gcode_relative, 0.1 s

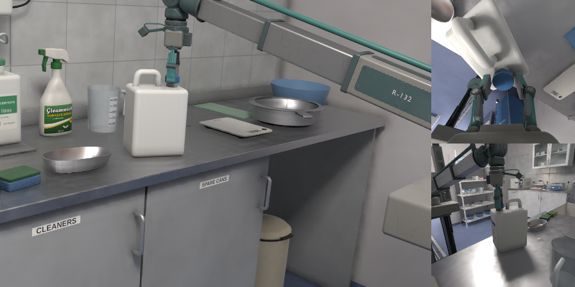R 894 115 230, -1 0 -100, 61 -80 0, 49. Camera -310 1280 498, 63 -73 -26, -73 -67 9

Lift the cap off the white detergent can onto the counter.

G91 G1 X0.0 Y0.0 Z0.0 A-0.3 B0.0 C-3.6 S48.8
